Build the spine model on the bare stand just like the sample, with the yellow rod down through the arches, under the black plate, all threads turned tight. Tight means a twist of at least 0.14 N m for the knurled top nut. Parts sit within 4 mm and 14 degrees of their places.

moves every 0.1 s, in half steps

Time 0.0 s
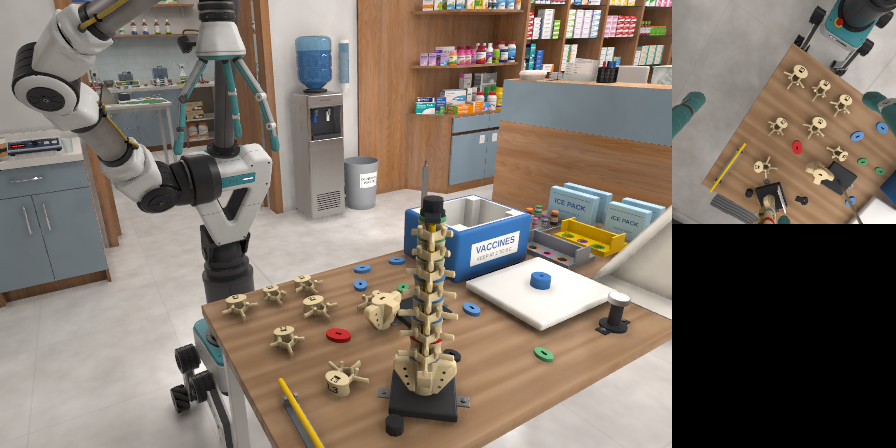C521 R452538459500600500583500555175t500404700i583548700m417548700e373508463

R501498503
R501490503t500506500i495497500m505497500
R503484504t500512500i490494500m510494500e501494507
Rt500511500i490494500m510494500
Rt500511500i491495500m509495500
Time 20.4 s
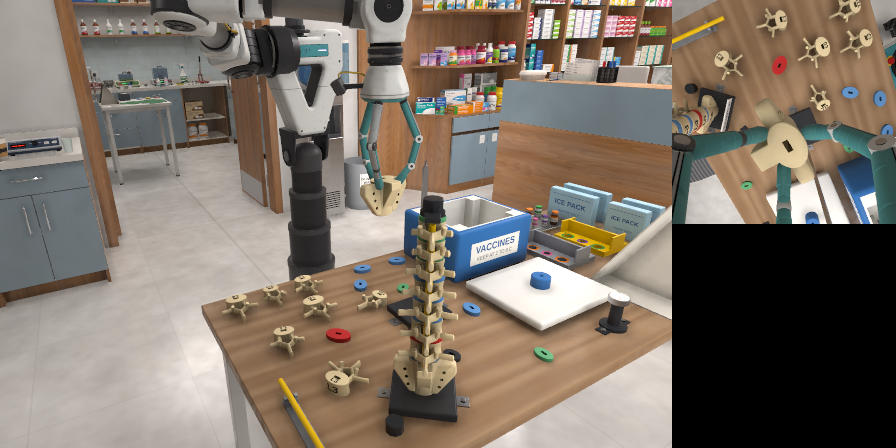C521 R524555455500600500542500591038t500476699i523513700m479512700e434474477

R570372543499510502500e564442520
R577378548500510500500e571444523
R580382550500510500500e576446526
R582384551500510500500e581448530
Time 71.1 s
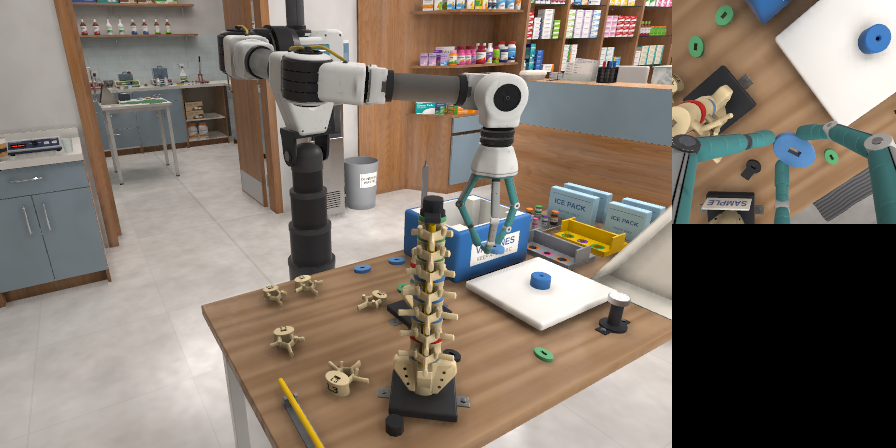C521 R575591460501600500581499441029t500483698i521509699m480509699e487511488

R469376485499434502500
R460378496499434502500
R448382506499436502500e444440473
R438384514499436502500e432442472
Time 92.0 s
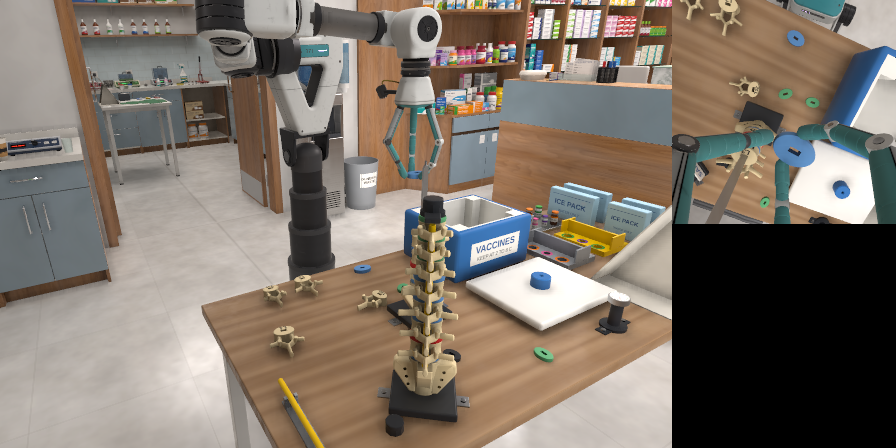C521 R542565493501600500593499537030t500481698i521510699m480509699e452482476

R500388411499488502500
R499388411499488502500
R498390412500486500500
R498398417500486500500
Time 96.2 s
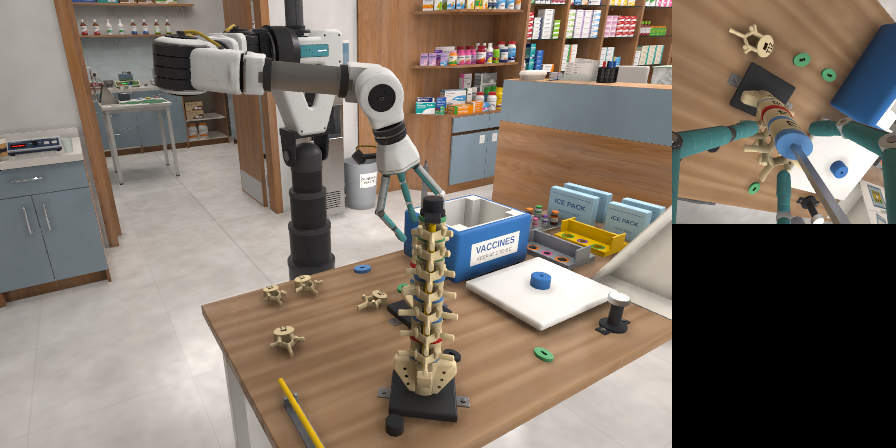C521 R540586467529594517582467547062t500462700i532519699m468518699e430504474

R426438464491492500500
R421422466483486503500
R434398480472476508500
R452382494463468511500
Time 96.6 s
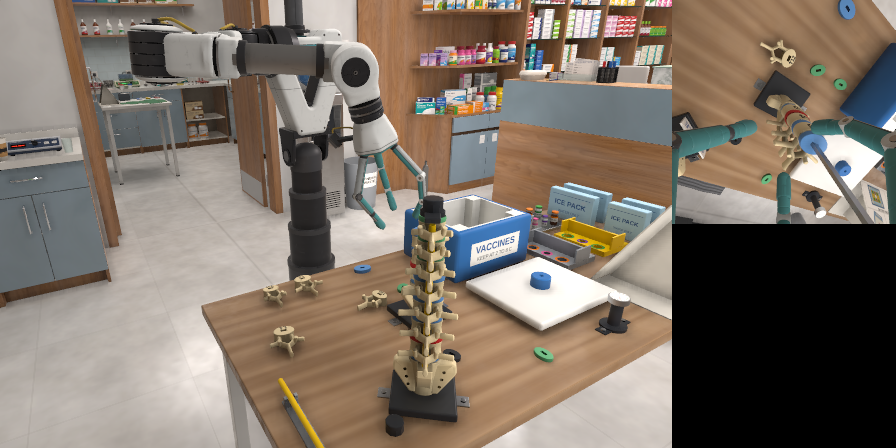C521 R528575461527596511578471555064t500461700i533519699m467519699e420498475

R467368504457464515500e482430509
R473364509455462516500
R475366510456460519500
R477372511459462520500
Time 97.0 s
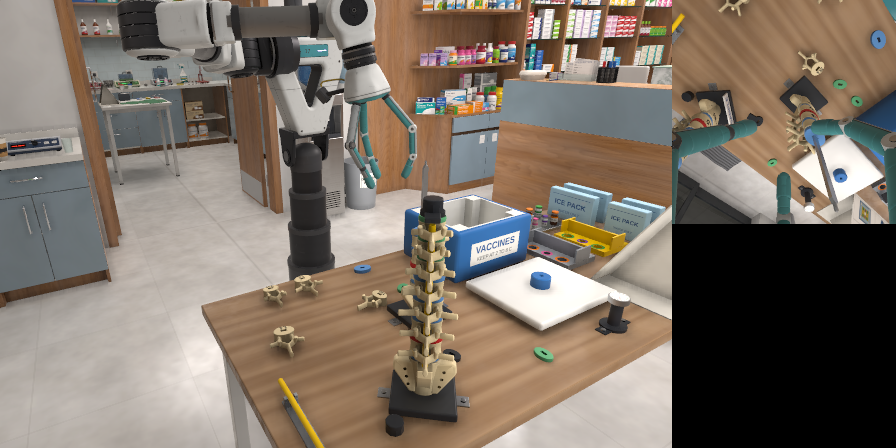C521 R522554460520598492566492574064t500461700i533519699m467519699e417487477

R480390510465466518500
R485412508473474516500
R490444506483484512500
R494468504
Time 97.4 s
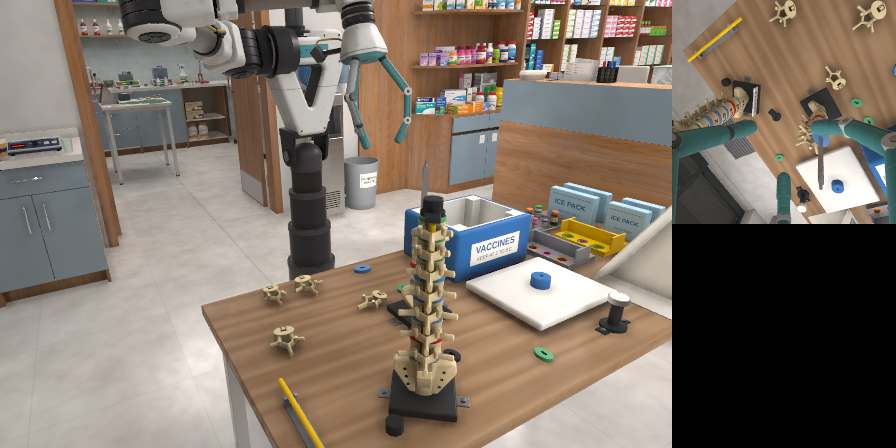C521 R519540460514597479554510583064t500461700i533519699m467519699e419479478

R498486504
hold
hold
hold
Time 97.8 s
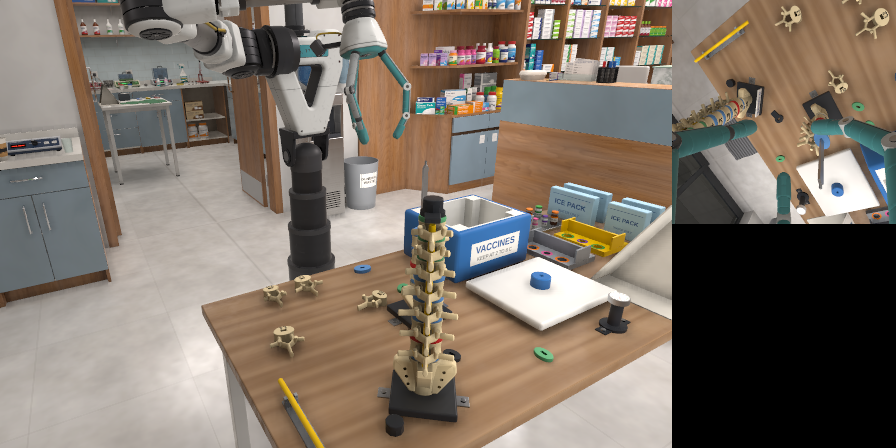C521 R519538460512597478552513584064t500461700i533519699m467519699e419479478

B500503500
B499511500
B497523500
B496535501
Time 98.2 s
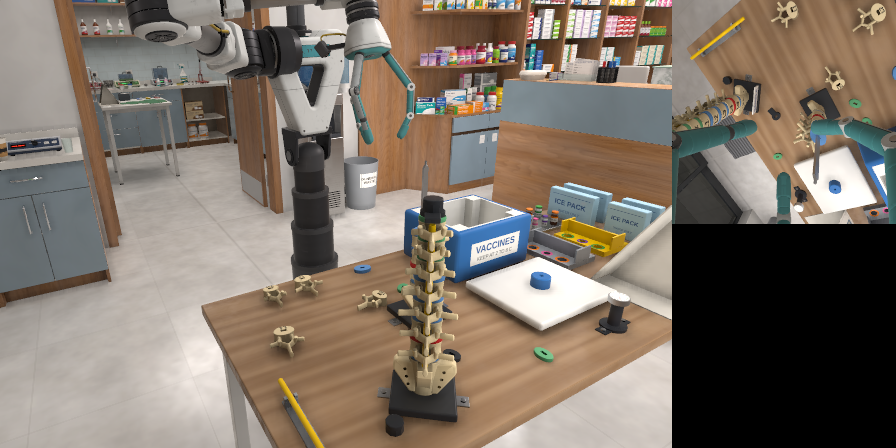C521 R522538463513597478552512584064t500461700i533519699m467519699e423478481

B495545501
B495553500
B494559500
B493562501
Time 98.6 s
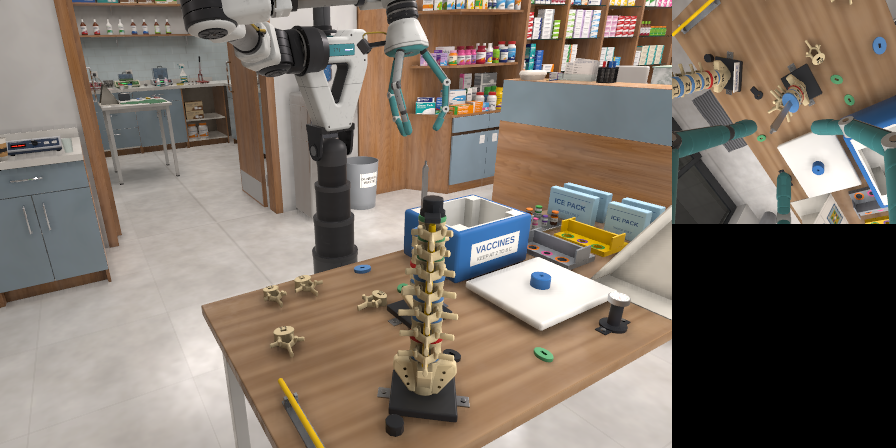C521 R540538478512597478552513584064t500461700i533519699m467519699e443478495

B493562501
B493561501
B493559501
B494554501
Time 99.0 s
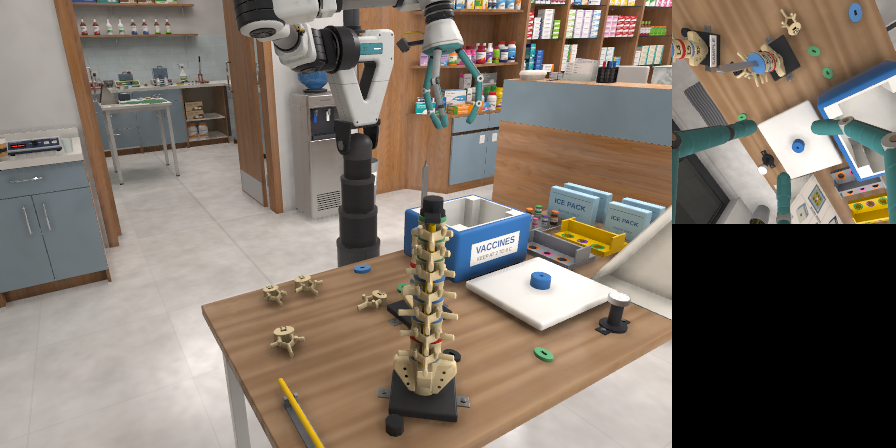C521 R564538498512597478552513585064t500461700i533519699m467519699e462478513

B495547500
B496538500
B497527501
B499515501
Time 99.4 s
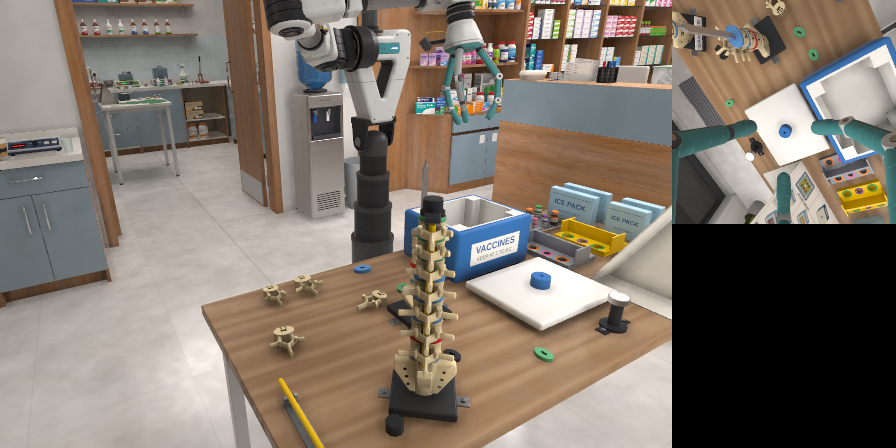C521 R576537508512597477552513585064t500461700i533519699m467519699e474479525

hold
hold
hold
hold
